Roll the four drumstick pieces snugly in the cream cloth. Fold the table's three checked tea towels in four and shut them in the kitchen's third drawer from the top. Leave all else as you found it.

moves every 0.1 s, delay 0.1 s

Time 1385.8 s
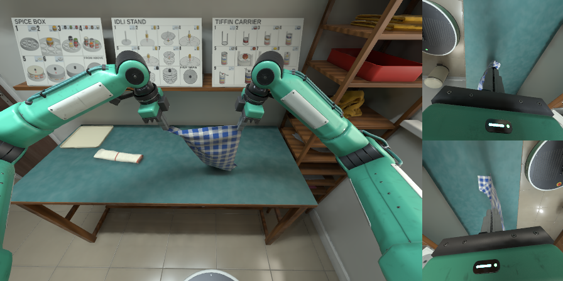C543 R525587358483597517498517401002e606583318 L458587359514598517501483599002e371562310 E500542

hold
hold
R501500498 L501500499
hold
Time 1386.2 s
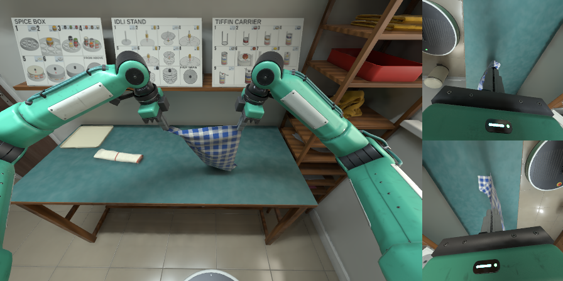C543 R525587358483597517498517401002e606583317 L458587359514598517501483598002e371562310 E500542

hold
hold
hold
R500497499 L500497498
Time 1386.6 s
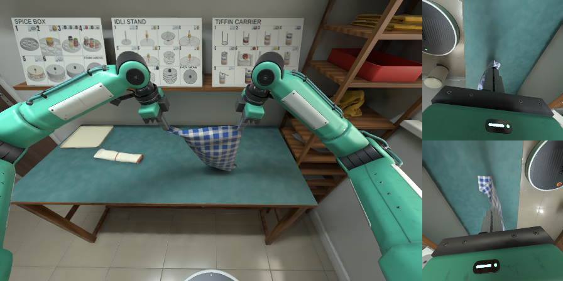C543 R525587357483597517498517401002e606583317 L458587359514598517501483598002e371562310 E500542

R500492499e499493500 L500492498e501494501
R500485499e500485500 L500484499e501486501
R500478498e499479500 L501477499e502480501
R501473498e498477501 L501473498e502477502
